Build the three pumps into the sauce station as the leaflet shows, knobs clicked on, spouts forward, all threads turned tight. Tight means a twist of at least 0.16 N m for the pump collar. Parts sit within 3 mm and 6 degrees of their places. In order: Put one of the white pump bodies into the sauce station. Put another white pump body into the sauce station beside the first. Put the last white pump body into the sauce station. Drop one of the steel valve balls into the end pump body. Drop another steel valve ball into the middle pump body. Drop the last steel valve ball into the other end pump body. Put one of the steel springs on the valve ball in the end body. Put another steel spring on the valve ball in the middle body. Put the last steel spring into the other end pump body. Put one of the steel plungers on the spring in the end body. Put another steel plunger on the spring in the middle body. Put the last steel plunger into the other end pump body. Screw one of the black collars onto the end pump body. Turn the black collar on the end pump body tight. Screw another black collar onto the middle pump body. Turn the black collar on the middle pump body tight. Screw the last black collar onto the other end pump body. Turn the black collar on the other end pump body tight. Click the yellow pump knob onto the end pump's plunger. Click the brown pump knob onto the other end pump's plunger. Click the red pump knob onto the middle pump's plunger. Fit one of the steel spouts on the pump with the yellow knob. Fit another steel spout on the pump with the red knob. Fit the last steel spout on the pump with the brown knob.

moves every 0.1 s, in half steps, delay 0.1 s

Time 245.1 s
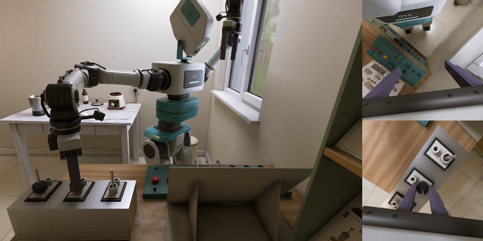C519 R427595367500600501542501409034e410522440 L565501505500600500560500580128e585468569

R500500500500608500500e500502502
R502500500500608500500
R502500500500608500500
R500500500498608500500
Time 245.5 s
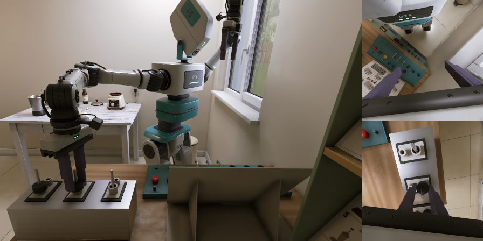C519 R427595367500600500463500407034e410522440 L565501505500600500560500580128e584469569

R500500500498602500500
R500500500500564500500
R500500500500522500500
hold
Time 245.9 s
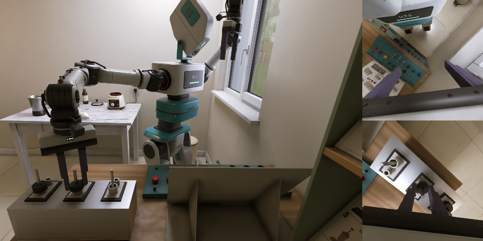C519 R427595367500600500418500443034e410521440 L565501505500600500560500580128e584469569

hold
R500500500500500500511
hold
hold
hold
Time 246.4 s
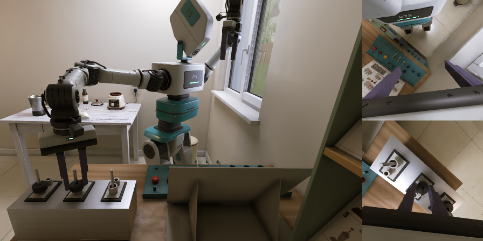C519 R427595367500600500418500443045e410521440 L565501505500600500560500580128e584469569

R500500500500476500500
R500500500500432500500
R500500500500402500500
R500500500500394500500e498510500
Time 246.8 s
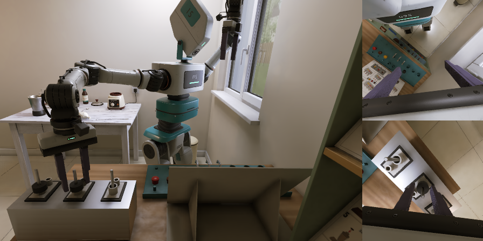C519 R427595367500600500433500426045e410521441 L565501505500600500560500580128e584469569

R500500500500392500500
R500500500500392500500
R500500500500392500500
R500500500500392500500
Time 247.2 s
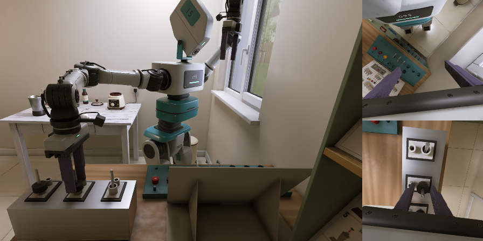C519 R427595367500600500508500400045e409522441 L565501505500600500560500580128e585468569

R500500498500392500500
R500500498500392500500
R500500500500392502500
R500500500500392502500
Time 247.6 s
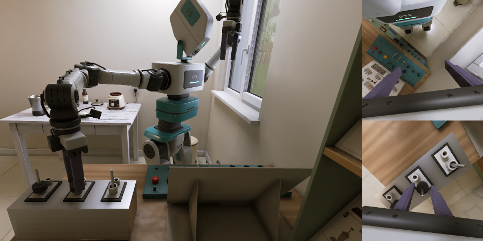C519 R427595367501600500578500437045e410522440 L565501505500600500560500580128e585468569

R500500500500392500500
R500500500500392500500e498510500
R500500500500392500500
R502500500500392500500
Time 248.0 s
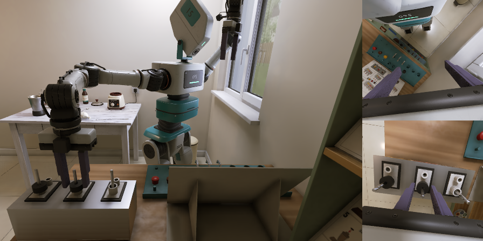C519 R427595367500600500599500514045e409523440 L565501505500600500560500580128e585468569

R500502502500392502500
R500500500500392502500
R500500500500392500500
R500500500500392500500
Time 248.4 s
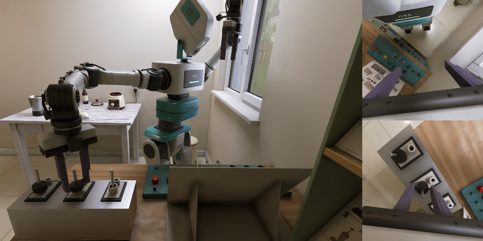C519 R427595367500600500558500582045e409523440 L565501505500600500560500580128e585468569

R500500500500392500500
R500500500500392500500
R500500500500392500500e500506500
R500500500500392500500
